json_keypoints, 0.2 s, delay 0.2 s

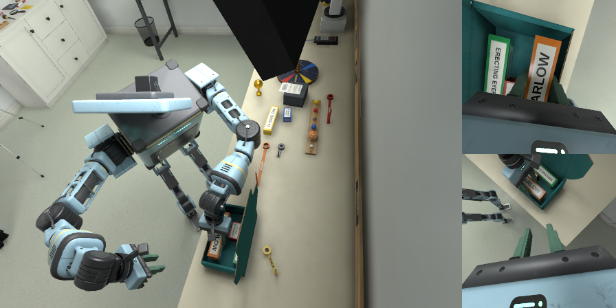R 583 -318 289, 1 43 -90, 100 0 0, 30. L 570 -125 75, 18 -25 -95, -81 -58 0, 41. Base. Camera 950 -183 1082, -53 28 -80, 63 76 -14
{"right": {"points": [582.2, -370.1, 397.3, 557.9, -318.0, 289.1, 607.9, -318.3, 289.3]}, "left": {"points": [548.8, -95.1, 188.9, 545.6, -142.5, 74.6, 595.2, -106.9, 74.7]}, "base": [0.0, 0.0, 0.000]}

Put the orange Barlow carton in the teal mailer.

{"right": {"points": [582.1, -370.2, 397.3, 557.8, -318.1, 289.0, 607.8, -318.3, 289.2]}, "left": {"points": [551.4, -92.6, 163.6, 550.2, -138.6, 49.2, 596.0, -105.8, 49.4]}, "base": [0.0, 0.1, 0.000]}
